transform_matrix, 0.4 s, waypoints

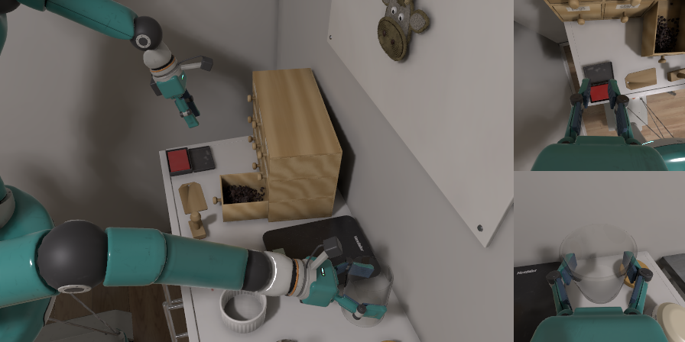R 814 -306 101, 93 -22 -30, -20 -98 10, 77. L 575 233 145, 33 -8 -94, -22 -97 0, 30. Camera 497 -694 828, 18 70 -69, 97 -25 0
right matrix: 0.314 -0.201 0.928 0.814 0.028 -0.975 -0.220 -0.306 0.949 0.095 -0.300 0.101; gripper: 0.077
left matrix: 0.916 -0.224 0.331 0.575 -0.211 -0.975 -0.077 0.233 0.340 0.000 -0.940 0.145; gripper: 0.030

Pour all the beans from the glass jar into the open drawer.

right matrix: 0.304 -0.202 0.931 0.833 -0.060 -0.979 -0.193 -0.322 0.951 0.003 -0.310 0.062; gripper: 0.068
left matrix: 0.917 -0.224 0.331 0.575 -0.211 -0.975 -0.076 0.233 0.339 0.000 -0.941 0.145
